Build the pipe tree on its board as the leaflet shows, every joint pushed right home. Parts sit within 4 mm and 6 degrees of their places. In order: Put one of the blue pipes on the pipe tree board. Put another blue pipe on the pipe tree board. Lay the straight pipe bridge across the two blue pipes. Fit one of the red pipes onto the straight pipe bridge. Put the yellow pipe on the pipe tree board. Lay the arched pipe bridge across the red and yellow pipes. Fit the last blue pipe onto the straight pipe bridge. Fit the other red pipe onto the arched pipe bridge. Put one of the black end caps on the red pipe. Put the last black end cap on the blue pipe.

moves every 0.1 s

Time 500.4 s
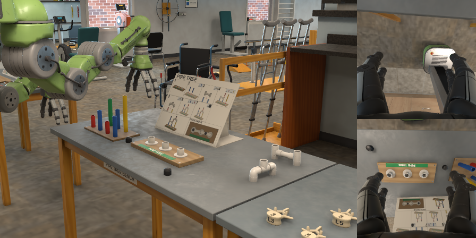C515 R462583681500600500434500575126t518426647i518574647m482574647r482426647e430539613 L365616701500600500566500425126t518574647i518426647m482426647r482574647e338580634

R500499498 L500499498
R500497498 L500497498
R499491498e501492501 L500491499e501492501
R499483498e501485501 L500483499e501485501
R499477498e501478501 L499476499e501480502
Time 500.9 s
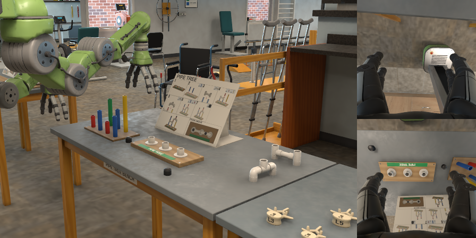C515 R462578681500600500434500575126t518426647i518574647m482574647r482426647e430536613 L365610701500600500566500425126t518574647i518426647m482426647r482574647e338576634

R500476497e501477501 L499475498e501479502
R500476498e501477501 L500477498e501479501
R500478498e501479501 L500478498e501480501
R500478498e501479501 L500478499e501479501
R500478498e501479501 L500478499e501479501
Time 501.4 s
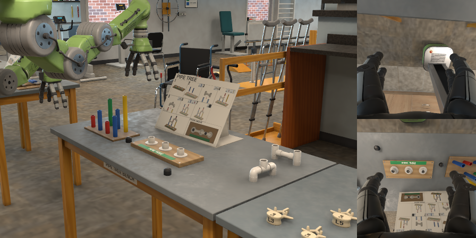C515 R462565681500600500434500575126t518426647i518574647m482574647r482426647e430523613 L365598701500600500566500425126t518574647i518426647m482426647r482574647e338564634

R500478498e501479501 L500478498e501480501
R499480498e500480500 L500480498e500480500
R499486498e500484500 L500485498e500484500
R500493498e501492500 Le500492501
hold
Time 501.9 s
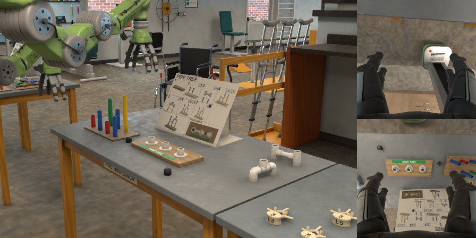C515 R462558681500600500434500575126t518426647i518574647m482574647r482426647e430514613 L365591700500600500566500425126t518574647i518426647m482426647r482574647e338556634

L500499499
hold
hold
R505500487500497500500t500502500i500498500m500498500r500502500 L499498510500502500500t500498500i500502500m500502500r500498500
R511501475500494500500t500508500i500492500m500492500r500508500e504512485 L500497523500505500500t500492500i500508500m500508500r500492500e504498512
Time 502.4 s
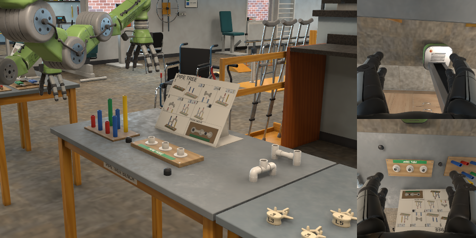C515 R463558679500600500433500574126t518427647i518573647m482573647r482427647e430515612 L365591703500600500565500424126t518574647i518426647m482426647r482574647e338555635

R519503463501490500500t500512500i500488500m500488500r500512500 L501497536501508500500t500488500i500512500m500512500r500488500
R525504455500487500500t500511500i500489500m500489500r500511500e508514471 L502496547501510500500t500489500i500511500m500511500r500489500e507497523
R528504451499485500500t500508499i500489499m500489499r500510499e508510470 L503495553501511500500t500492500i500511500m500511500r500489500
R528504449499484500500t500506500i500489500m500489500r500511500e508508470 L503496553500512500500t500494500i500511500m500511500r500489500e508493530
R527504449499484500500t500505500i500489500m500489500r500511500e507506470 L501496547501511500500t500495500i500511500m500511500r500489500
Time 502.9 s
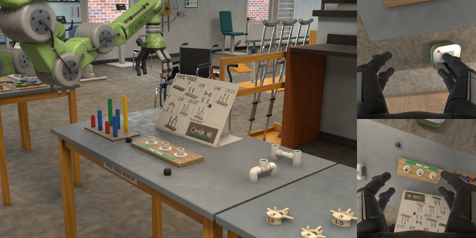C515 R477561654500600501415500553096t518442647i518554647m482554647r482445647e433523596 L367590730500600499548499412096t518558647i518445647m482445647r482555647e344549657

R527504448499484500500t500506500i500488500m500488500r500512500 L500496539501509500500t500495500i500511500m500511500r500489500
R527504447499484500500t500507500i500489500m500489500r500511500 L500496527502506499500t500493500i500511500m500511500r500489500
R527504448499483501500t500508500i500489500m500489500r500511500 L500497516502503499500t500492500i500511500m500511500r500489500
R528504447499483500500t500509500i500488500m500488500r500512500 L501498506502502500500t500491500i500512500m500512500r500488500
R528504448499484500500t500509500i500488500m500488500r500512500 L501498501t500491500i500512500m500512500r500488500
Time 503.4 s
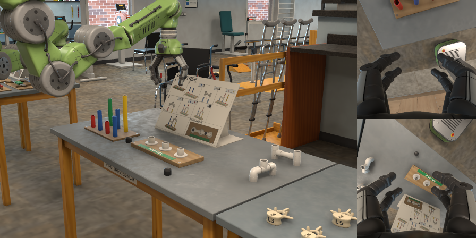C515 R491563629500600501404500527071t518452647i518540647m482540647r482460647e435524579 L367589742500600499541500409072t518548647i518460647m482460647r482540647e346546670

R527505448499484500500t500509500i500490500m500490500r500511500 Lt500491500i500512500m500512500r500488500
R527505449499485500500t500509500i500495500m500495500r500505500 Lt500492500i500512500m500512500r500488500
R526504449499485500500t500512500i500496500m500496500r500504500 Lt500490500i500505500m500505500r500494500
R525503449499485499500t500503500i500494499m500494499r500506499 Lt500488500i500505500m500505500r500495500
R523503448499485499500t500513497i500477493m500477493r500523493 Lt500488500
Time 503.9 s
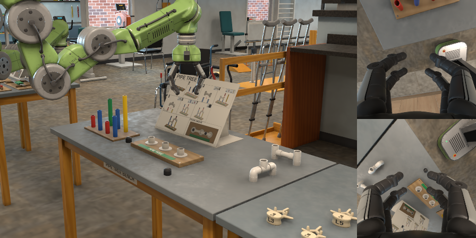C515 R507566599500600501400500495045t518466647i518528646m482528646r482472646e439524567 L367589742500600500541500409042t518531647i518473647m482473647r482526647e346546670

R522502448499485500500t500503500i500500499m500500499r500500499 L499499498t500496499i500509498m500509498r500491498
R522501447499486500500t500511498i500492498m500492498r500508498 Lt500487495i500523492m500523492r500477492
R522501449500487499500t500498501i500512503m500512503r500488503 Lt500496499i500504499m500504499r500496499
R519501455500488499500 Lt500499501i500494502m500494502r500506502
R514501463499490500500t500496501 Lr500513504
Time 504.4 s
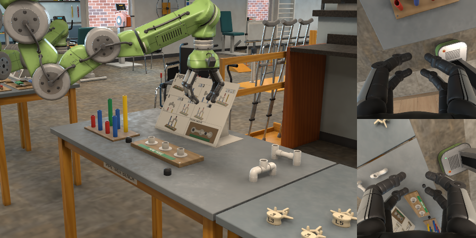C515 R518567573500600501404500471039t518472646i518527646m482527646r482473646e445524557 L367589742500600501541500409027t518523646i518481646m482481646r482519646e346546670

R510500473499494500500
R506499483500496499500
R502499492500498499500
hold
hold
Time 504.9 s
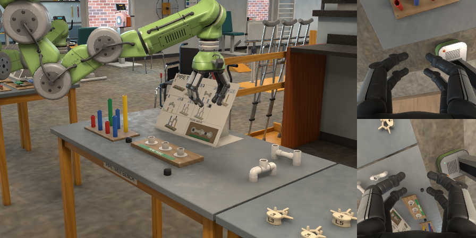C515 R521567566500600501406500466042t518471646i518529646m482529646r482471646e447524554 L367589742500600501541501409033t518525647i518476647m482476647r482524647e346546670

R499499499
hold
hold
R498499499 L499499498
R498499498
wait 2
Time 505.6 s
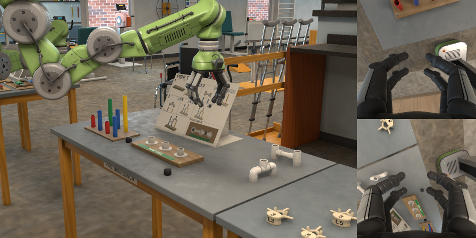C515 R521567566500600501406500466042t518471646i518529646m482529646r482471646e447524554 L367589741500600501541501409033t518525647i518476647m482476647r482524647e346546669

L499499499
hold
B503499500
B511497500
B522494500
B532491500
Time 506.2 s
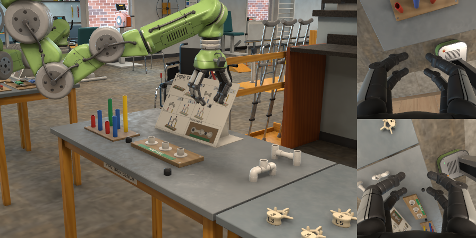C515 R522566567500600501406501466042t518471646i518529646m482529646r482471646e452524556 L368588742500600501541501409033t518525647i518476647m482476647r482524647e351546672

B539489500
B544488500
B545487500
B541488500
B535490500
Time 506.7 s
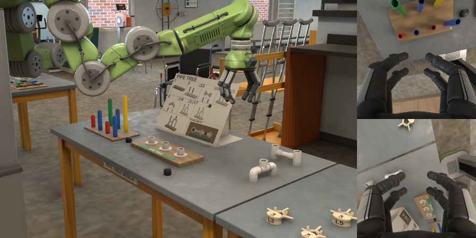C515 R546568578500600500406500466042t518471646i518529646m482529646r482471646e473524566 L392589753500600500541500409033t518525647i518476647m482476647r482524647e372546682

B527493500
B517496500
hold
hold
hold
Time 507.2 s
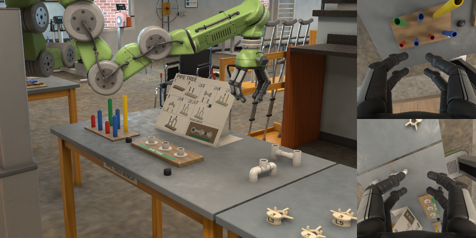C515 R554567582500600501406500466042t518471646i518529646m482529646r482471646e479524570 L400589757500600501541501409033t518525647i518476647m482476647r482524647e379546685

hold
hold
hold
hold
hold
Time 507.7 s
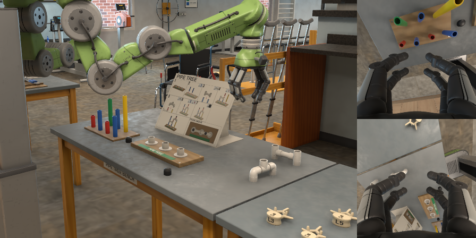C515 R554567582500600500406500466042t518471646i518529646m482529646r482471646e480524570 L400589758500600500541500409033t518525647i518476647m482476647r482524647e379546685

hold
L497509498
L498522499
L499536499
L499543500
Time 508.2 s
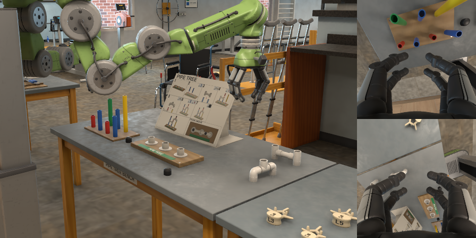C515 R554567582500600501406500466042t518471646i518529646m482529646r482471646e480524570 L400598757500600500541500409033t518525647i518476647m482476647r482524647e379552685

L498542500500500500500
L498535499
L498525498
L498516498
R499499499 L499507499
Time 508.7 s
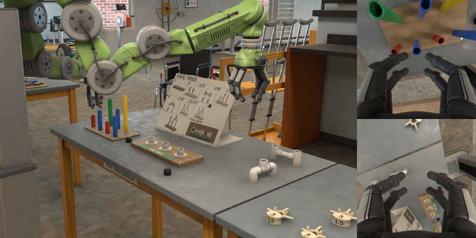C515 R554567582500600501406500466042t518471646i518529646m482529646r482471646e480524570 L399615757500600500541500409033t518525647i518476647m482476647r482524647e378560683

hold
hold
hold
L500509499
L500517499
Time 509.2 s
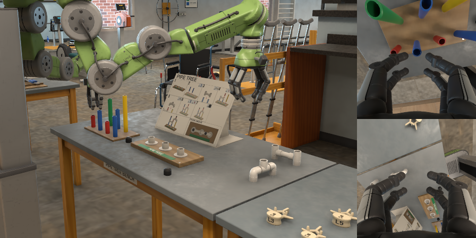C515 R554567582500600501406500466042t518471646i518529646m482529646r482471646e480524570 L399616757500600500541500409033t518525647i518476647m482476647r482524647e378560683

L500519499
L499515500
L499508500
L499502499
hold
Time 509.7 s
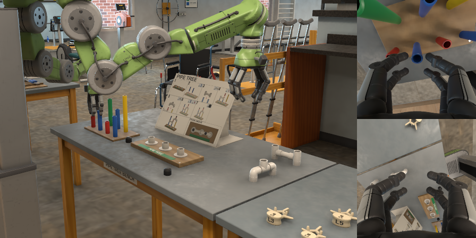C515 R554567582500600501406500466042t518471646i518529646m482529646r482471646e480524570 L399624757500600500541500409033t518525647i518476647m482476647r482524647e378563683

hold
Lt500497500i500503500m500503500r500497500
Lt500495500i500506500m500506500r500495500
Lt500495500
Lt500495500i500506500m500506500r500495500
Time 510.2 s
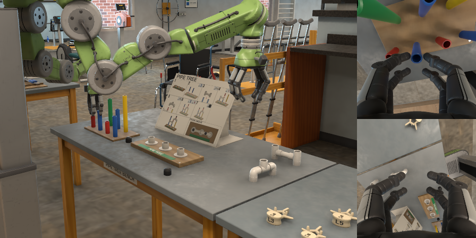C515 R554567582500600501406500466042t518471646i518529646m482529646r482471646e480524570 L399624757500600500541500409023t518520647i518481647m482481647r482520647e378563683

Lt500495500i500506500m500506500r500495500
Lt500495500i500506500m500506500r500495500
Lt500499500i500501500m500506500r500495500
Lm500506500r500495500
Lt500500499m500506500r500495500
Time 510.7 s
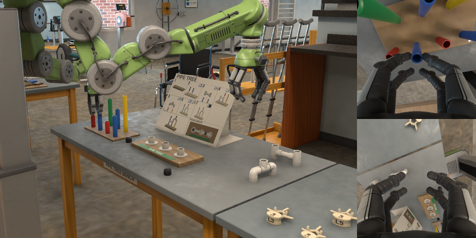C515 R554567582500600501406500466042t518471646i518529646m482529646r482471646e480524570 L399624757500600500541500409019t518518647i518483648m482489647r482513647e378563683

Li500501499m500506500r500495500
Lm500506500r500495500
Lr500495500
Lr500495500
Lt500496499i500507498m500507497r500494498
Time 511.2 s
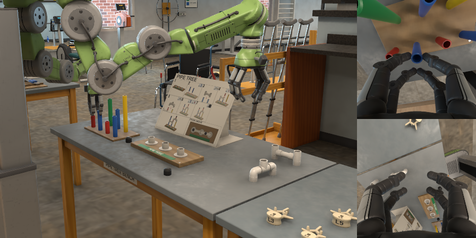C515 R554567582500600501406500466042t518471646i518529646m482529646r482471646e480524570 L399624757500600500541500409020t518518647i518483647m482494648r482508647e378563683

Lt500489496i500516493m500516491r500486492
Lt500483493i500525489m500524486r500478487
L499497499t500483492i500524488m500524485r500477486
L499489499t500483493i500524489m500524486e501499502
L500480499e501496502
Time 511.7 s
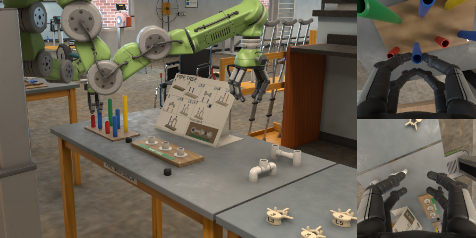C515 R554567582500600501406500466042t518471646i518529646m482529646r482471646e480524570 L399621757500600500541500409015t518516646i518485646m482496646r482506646e378563683

L504472496e503492502
L510467492
L521467486
L531468480
L537471476
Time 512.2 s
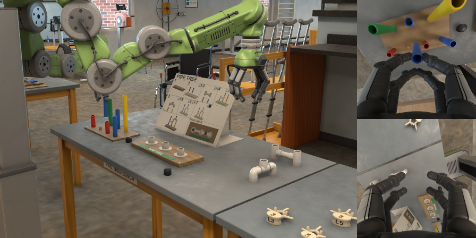C515 R554567582500600501406500466042t518471646i518529646m482529646r482471646e480524570 L410604751500600501541501409015t518516646i518485646m482496646r482506646e382557680

L539475473
L539482471
L539488468
L538495465
L537500464e512501485
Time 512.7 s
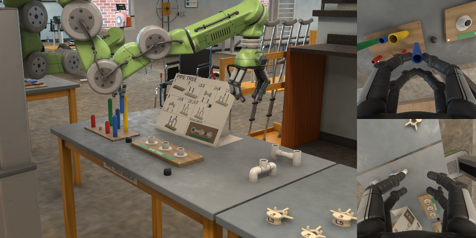C515 R554567582500600501406500466042t518471646i518529646m482529646r482471646e480524570 L432597734500600501541501409015t518516646i518485646m482496646r482506646e389552672

L536505463e511505485
L535508463
L534510462
L533512462
L532513463
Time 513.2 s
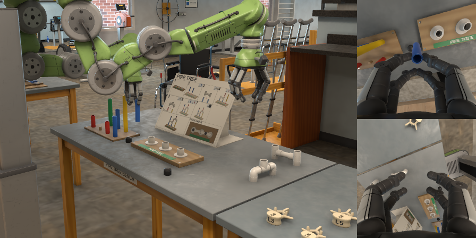C515 R554567582500600501406500466042t518471646i518529646m482529646r482471646e480524570 L452602713499600501541501409015t518516646i518485646m482496646r482506646e394554663

L530513465
L525513470
Re500500501 L520512476e509508493
L513510484
L507507491
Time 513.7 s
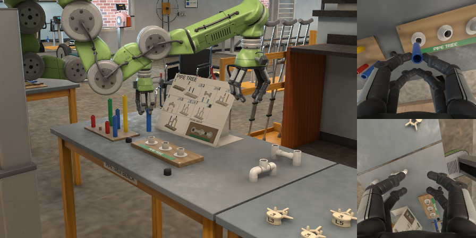C515 R554567582500600501406500466042t518471646i518529646m482529646r482471646e480524570 L463609700499600501541501409015t518516646i518485646m482496646r482506646e399557658

L502504496
L499501498500500499500
hold
hold
hold
hold
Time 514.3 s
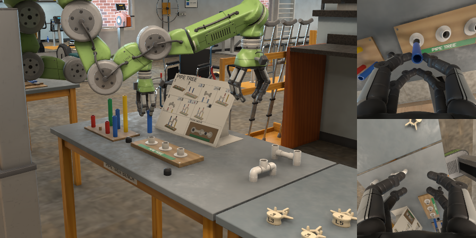C515 R554567582500600501406500466042t518471646i518529646m482529646r482471646e480524570 L464610699500600500541500409015t518516646i518485646m482496646r482506646e399557658

L499500501
L498500502
hold
hold
hold
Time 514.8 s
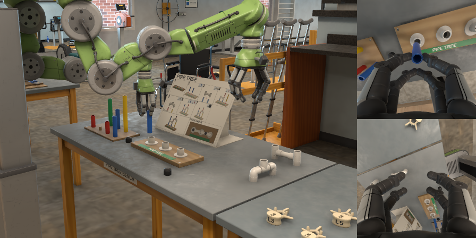C515 R554567582500600501406500466042t518471646i518529646m482529646r482471646e480524570 L464610700500600500541500409015t518516646i518485646m482496646r482506646e399557658

L502504500
L505509501499500499500
L504510501
L500508500
L498507499
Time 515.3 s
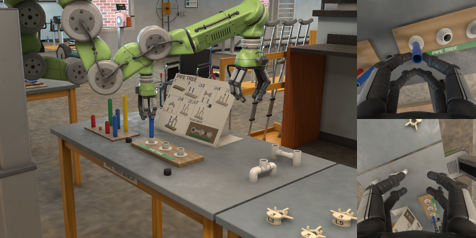C515 R554567582500600501406500466042t518471646i518529646m482529646r482471646e480524570 L466614700501600499541499409015t518516646i518485646m482496646r482506646e400559659

L498507500
L498510500
L498513500t500483492i500523490
L499514500
L499512500
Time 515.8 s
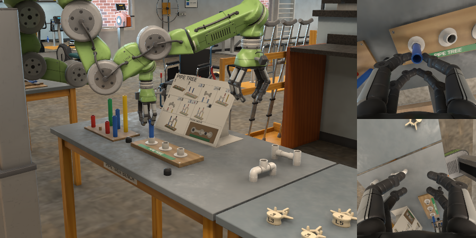C515 R554567582500600501406500466042t518471646i518529646m482529646r482471646e480524570 L466621700501600499541499409015t518516646i518485646m482496646r482506646e400561659

L499507500
hold
hold
hold
L498502500t500488495i500518493m500518490r500483491
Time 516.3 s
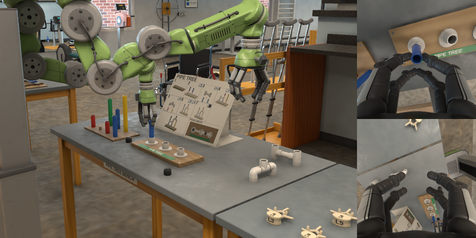C515 R554567582500600501406500466042t518471646i518529646m482529646r482471646e480524570 L466621700502600500541499409015t518516646i518485646m482496646r482506646e400562658

Lt500496498i500506498m500506497r500494497
L498501499t500501500i500499500m500499500r500501500
Lt500501500i500499500m500499500r500501500
L498500499t500502500i500498500m500498500r500501500
L498499500t500502500i500498500m500498500r500502500
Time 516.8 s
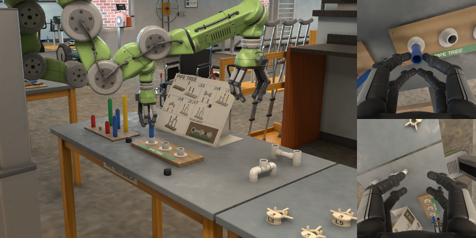C515 R554567582500600501406500466042t518471646i518529646m482529646r482471646e480524570 L466622700501600500541499409020t518518646i518482646m482494647r482509646e400562658

Lt500506500i500495500m500493500r500507500
L498497500t500509501i500492500m500485500r500515500
L498489500t500507501i500494500m500484500
L498480500t500503500i500497500
L494477503t500498500m500493500r500505500
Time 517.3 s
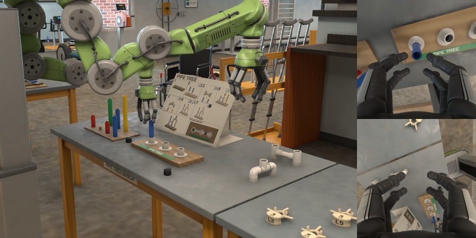C515 R554567582500600501406500466042t518471646i518529646m482529646r482471646e480524570 L466617700501600500541499409035t518526647i518475647m482479647r482522646e400560658

L487478508500500501500t500498500
L475481516
L464485524
L459489528e484501506
L457490529e485502507
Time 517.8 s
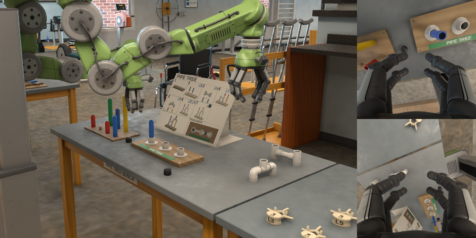C515 R554567582500600501406500466042t518471646i518529646m482529646r482471646e480524570 L449607711501600500541499409033t518524646i518475647m482475647r482525646e393557660

R498499500 L456492529e485501507
L456494529e486500508
L458503527e487504508
Re501500501 L462511525e489509507
L468517521
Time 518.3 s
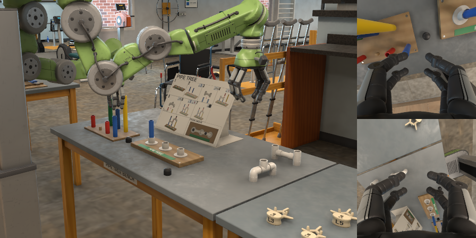C515 R554567582500600501406500466042t518471646i518529646m482529646r482471646e480524570 L429608725501600499541499409033t518524646i518475647m482475647r482525646e385560664

L476518516
L485516509
L492512504
L496506501
hold
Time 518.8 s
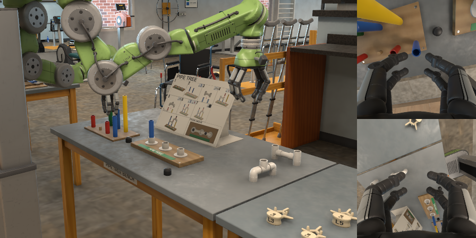C515 R554567582500600501406500466042t518471646i518529646m482529646r482471646e480524570 L422615730500600499541499409033t518524646i518475647m482475647r482525646e382563665

hold
hold
L499500500
hold
L499505500
L498514500
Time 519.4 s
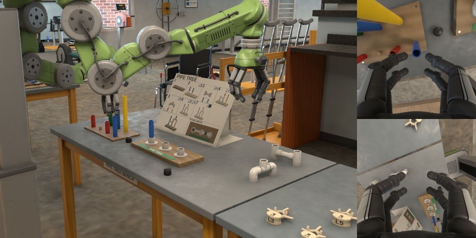C515 R554567582500600501406500466042t518471646i518529646m482529646r482471646e480524570 L422617730500600500541499409033t518524646i518475647m482475647r482525646e382564665

L498518500501500500500
L498517500
L499512499
L499505500
hold
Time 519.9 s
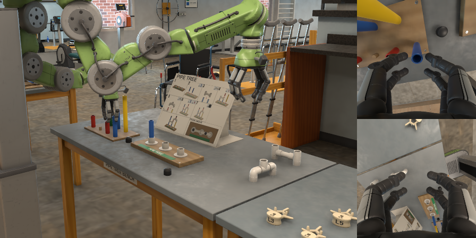C515 R554567582500600501406500466042t518471646i518529646m482529646r482471646e480524570 L421624730500600500541500409033t518524646i518475647m482475647r482525646e382567664

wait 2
Lt500495500i500505500m500505500r500496500
hold
Lt500495500i500505500m500505500r500496500
L499500499t500495500i500505500m500505500r500496500
Lt500495500i500505500m500505500r500496500
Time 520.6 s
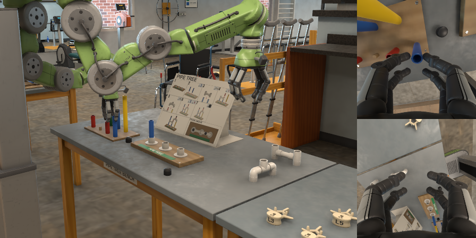C515 R554567582500600501406500466042t518471646i518529646m482529646r482471646e480524570 L422624730500600500541500409022t518518646i518481647m482481647r482520646e382567664

Lt500495500i500505500m500505500r500496500
Lt500501500i500501500m500505500r500496500
Lt500501500m500505500r500496500
Li500500499m500505500r500496500
Lm500505500r500496501
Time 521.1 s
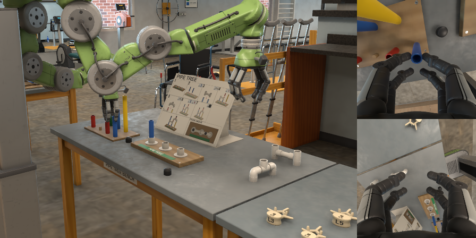C515 R554567582500600501406500466042t518471646i518529646m482529646r482471646e480524570 L422624730500600500541500409020t518518647i518482647m482488647r482515646e382567664

Lm500505500r500496500
Lm500505500r500495500
Lm500505500r500494500
Lr500495500
Lr500495500
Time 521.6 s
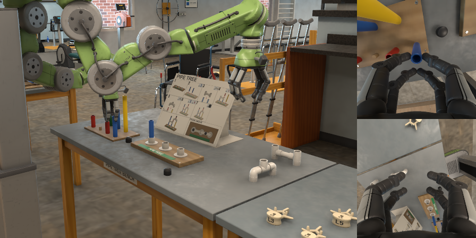C515 R554567582500600501406500466042t518471646i518529646m482529646r482471646e480524570 L422624730500600500541500409020t518518647i518482646m482494647r482508647e382567664

Lt500495498i500506498m500507497r500494497
Lt500488496i500515495m500516492r500485492
Lt500482493i500524490m500524486r500477487
L499494500t500483492i500524489m500524485r500477486
L499484500i500524489m500524486r500477487
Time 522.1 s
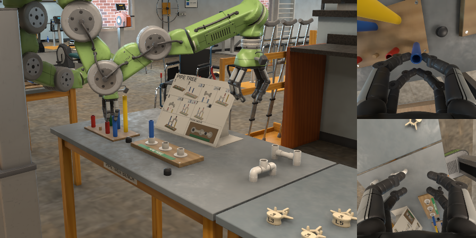C515 R554567582500600501406500466042t518471646i518529646m482529646r482471646e480524570 L422623730500600500541500409015t518515646i518483646m482496646r482506646e382567664

L503478496t500484493
L509478489
L517481479
L526482470
L531484465
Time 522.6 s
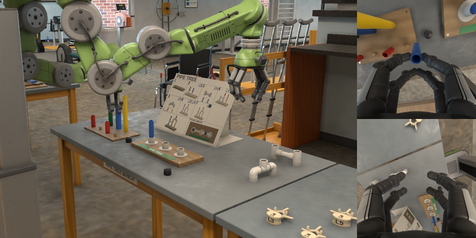C515 R554567582500600501406500466042t518471646i518529646m482529646r482471646e480524570 L429612722500600501541501409015t518515646i518483646m482496646r482506646e383562660

L533485464e510493491
L534486463e511495492
L534486463
L534488463
L534488464
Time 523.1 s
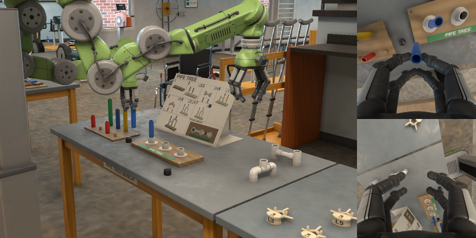C515 R554567582500600501406500466042t518471646i518529646m482529646r482471646e480524570 L448605702500600501541501409015t518515646i518483646m482496646r482506646e389558655

L536488466
L538490467
L540496470
Re501500500 L541504475e529498501
L537511480
